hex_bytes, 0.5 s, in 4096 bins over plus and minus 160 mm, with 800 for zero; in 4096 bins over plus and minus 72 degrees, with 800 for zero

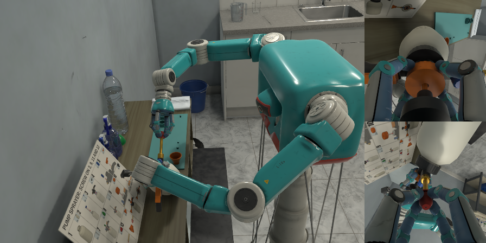R -130 698 1037, -8 70 -71, 94 -18 -29, 13, tips 0 -13 123, 14 0 123, 0 14 123, -13 0 123. L -143 784 917, 4 70 71, -67 -51 54, 44, tips 0 28 122, 29 0 122, 0 -29 122, -29 0 122. Base. Camera 981, -4 53 85, 100 8 0

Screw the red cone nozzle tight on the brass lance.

7F980680A7F97FFE27FF2800800800800800800800800800800800800800800800800800800C3D800800800801800800800800800800800800800800800
